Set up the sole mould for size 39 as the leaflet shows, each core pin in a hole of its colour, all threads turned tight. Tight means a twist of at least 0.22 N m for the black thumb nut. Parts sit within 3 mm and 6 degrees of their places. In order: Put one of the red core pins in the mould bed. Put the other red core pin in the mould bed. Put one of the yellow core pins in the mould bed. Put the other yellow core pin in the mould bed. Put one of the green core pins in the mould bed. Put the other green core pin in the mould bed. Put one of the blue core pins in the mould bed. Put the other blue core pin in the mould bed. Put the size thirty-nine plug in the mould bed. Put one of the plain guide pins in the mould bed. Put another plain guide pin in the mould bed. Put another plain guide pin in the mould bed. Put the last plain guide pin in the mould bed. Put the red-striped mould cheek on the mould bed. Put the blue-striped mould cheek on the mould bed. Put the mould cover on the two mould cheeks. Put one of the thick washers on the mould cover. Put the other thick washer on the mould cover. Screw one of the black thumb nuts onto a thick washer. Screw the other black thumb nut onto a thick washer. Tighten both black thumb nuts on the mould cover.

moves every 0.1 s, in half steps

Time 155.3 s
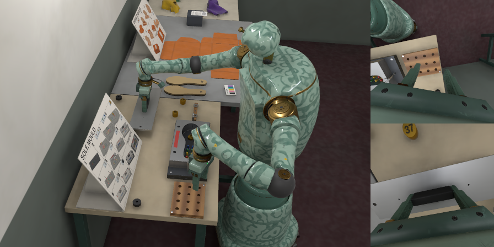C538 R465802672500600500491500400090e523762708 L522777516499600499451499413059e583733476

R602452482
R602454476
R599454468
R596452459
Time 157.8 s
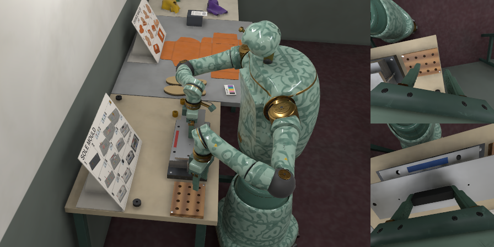C538 R517789607500600499491499400090e509752677 L523777516499600499451499413059e583733476

R501498501
hold
hold
hold
R501494499500498500500
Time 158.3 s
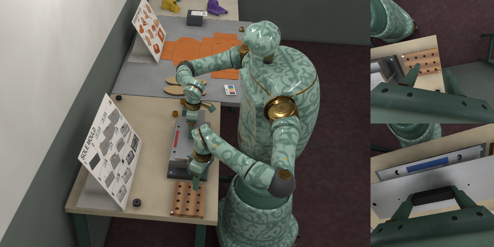C538 R517790607500600499492499400090e509753677 L523777516499600499451499413059e583733476

R501496499
R503498500
R503502500
hold
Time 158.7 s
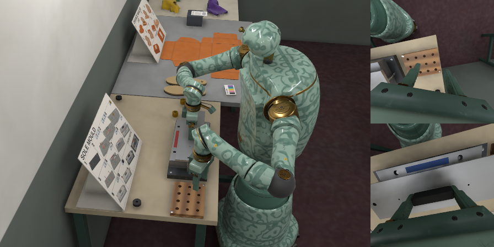C538 R517791607500600499492499400090e510754677 L523777516499600499451499413059e583733476

R501494501
hold
hold
R500500500
R500510500
